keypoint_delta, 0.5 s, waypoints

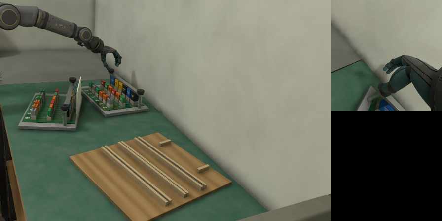R -196 489 1600, 22 96 17, 78 -28 56, 34, tips 9 17 104, 20 64 106, 5 64 105. Base. Camera 590, 4 39 92, 99 -11 0

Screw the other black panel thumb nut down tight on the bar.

R498500485493500473472508508t503497501i501499500m500500500 B500501500
